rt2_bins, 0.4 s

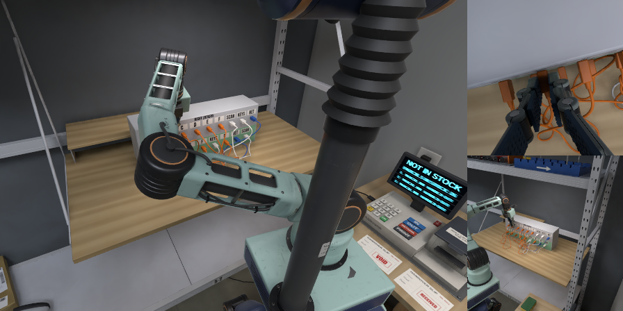R 513 284 142, 31 7 -95, 21 -98 0, 12. Camera -279 349 583, 78 -29 -56, -33 -94 4

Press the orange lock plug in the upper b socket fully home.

0 120 126 128 128 128 128 255
